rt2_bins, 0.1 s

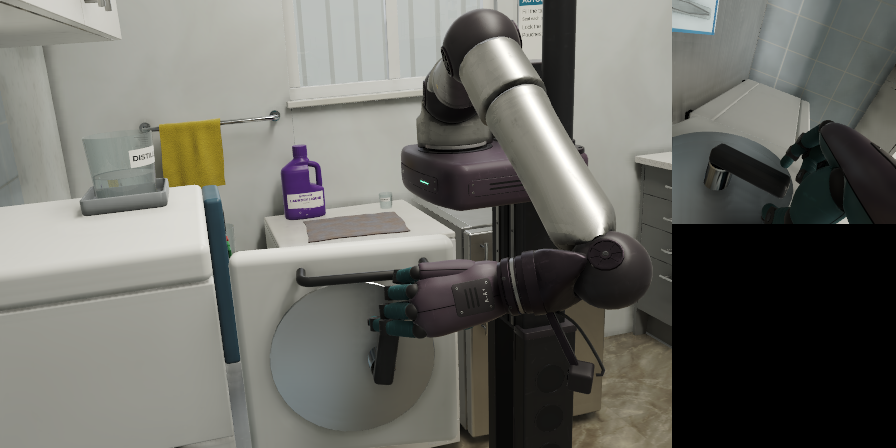R 338 466 264, 33 -88 -33, 94 33 6, 27, tips 15 18 124, 15 76 125, 6 43 74, -10 40 66, -21 39 60. Camera 539 1111 564, -20 -94 -26, -97 23 -7

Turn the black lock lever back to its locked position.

0 129 125 127 128 128 128 230 128 128 128 128 127 128 128 128 128 128 128 128 128 128 128
